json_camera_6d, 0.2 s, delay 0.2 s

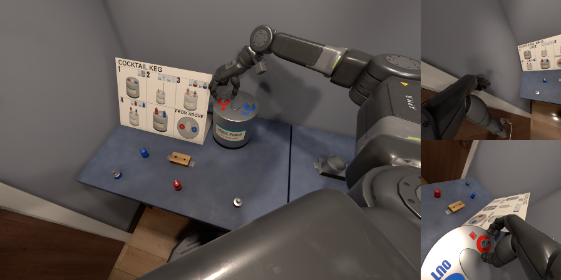R 53 -167 661, 0 58 81, -100 -4 3, 44, tips 15 18 125, 24 76 125, 6 78 125, -10 41 65, -22 39 59. L -464 -61 104, 0 58 81, 40 75 -53, 96, tips 15 12 123, 21 -106 124, 4 -106 125, -13 -107 122, -28 -104 102. Base. Head -23 54. Camera 661, 0 -58 -81
{"right": {"position": [0.053, -0.167, 0.661], "rotation": [-0.047, 0.810, -0.584, -0.999, -0.040, 0.025], "gripper": 0.044, "thumb": [0.015, 0.018, 0.125], "index": [0.024, 0.076, 0.125], "middle": [0.006, 0.078, 0.125], "ring": [-0.010, 0.041, 0.065], "little": [-0.022, 0.039, 0.059]}, "left": {"position": [-0.464, -0.061, 0.104], "rotation": [0.918, -0.321, 0.233, 0.397, 0.746, -0.534], "gripper": 0.096, "thumb": [0.015, 0.012, 0.123], "index": [0.021, -0.106, 0.124], "middle": [0.004, -0.106, 0.125], "ring": [-0.013, -0.107, 0.122], "little": [-0.028, -0.104, 0.102]}, "base": [0.000, 0.000, 0.000], "head": [-0.408, 0.950]}

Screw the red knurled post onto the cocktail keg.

{"right": {"position": [0.054, -0.181, 0.633], "rotation": [-0.038, 0.815, -0.578, -0.999, -0.033, 0.020], "gripper": 0.044, "thumb": [0.015, 0.017, 0.124], "index": [0.024, 0.076, 0.125], "middle": [0.006, 0.077, 0.125], "ring": [-0.010, 0.041, 0.065], "little": [-0.021, 0.039, 0.059]}, "left": {"position": [-0.464, -0.061, 0.104], "rotation": [0.918, -0.322, 0.232, 0.397, 0.747, -0.534], "gripper": 0.096, "thumb": [0.015, 0.012, 0.123], "index": [0.021, -0.106, 0.124], "middle": [0.004, -0.106, 0.125], "ring": [-0.013, -0.107, 0.122], "little": [-0.028, -0.104, 0.102]}, "base": [0.000, 0.000, 0.000], "head": [-0.408, 0.950]}
